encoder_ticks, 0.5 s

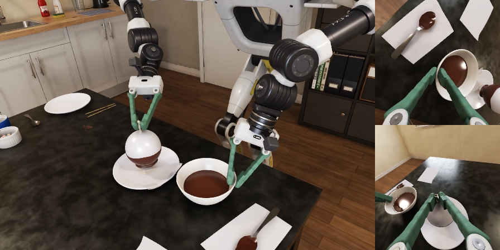R joints 122 11 -121 81 -6 -27 115, 795 50 171, 71 50 -49, 57 -82 0, 6. L joints 119 43 -111 83 -44 -6 162, 729 331 65, 39 -16 -91, 47 -81 35, 3. Torso joints 401. Camera 1183 607 567, -62 -58 -53, -66 75 -6
3434,2177,666,2965,1975,1740,3354,6,3403,2534,783,2987,1552,1978,3893,3,401

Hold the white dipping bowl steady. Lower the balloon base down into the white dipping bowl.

3481,2170,709,2988,1892,1742,3397,0,3402,2533,781,2987,1553,1978,3890,0,402
